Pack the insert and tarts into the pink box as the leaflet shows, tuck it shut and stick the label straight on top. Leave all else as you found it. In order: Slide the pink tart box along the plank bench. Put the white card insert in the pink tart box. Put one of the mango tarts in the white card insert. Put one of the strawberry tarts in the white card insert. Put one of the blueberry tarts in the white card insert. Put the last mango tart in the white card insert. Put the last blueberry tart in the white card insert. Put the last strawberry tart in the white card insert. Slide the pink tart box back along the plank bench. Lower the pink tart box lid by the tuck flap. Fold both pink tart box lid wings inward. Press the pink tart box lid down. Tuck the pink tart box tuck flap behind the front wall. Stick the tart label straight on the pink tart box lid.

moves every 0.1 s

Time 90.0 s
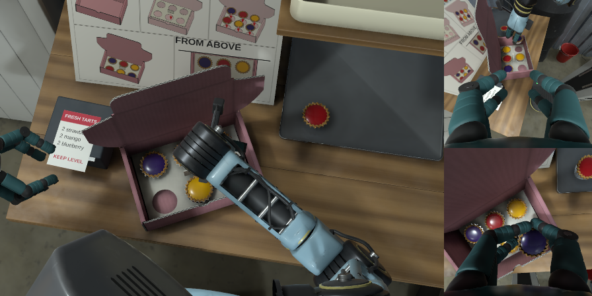C572 R492788343507595531598500479000t519512619i519527631m481561630r481493631e546755280 L423751325576564512515500401036t519526631i519474631m481474631r481526631e347703251

R506529497e508501493
R506532497e508500493
R506531498
R504526498
R503522498
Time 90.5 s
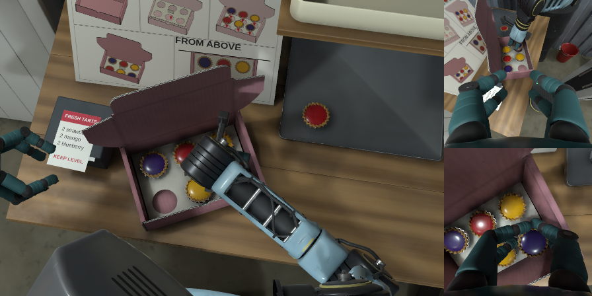C572 R494801343507595530598500479000t519512619i519527631m481561630r481493631e548756277 L423751325576564512515500401036t519526631i519474631m481474631r481526631e347703251

R502519498
R502513499
hold
R501501499
Rr500498500
Rr500497501
Rm500501500r500496500
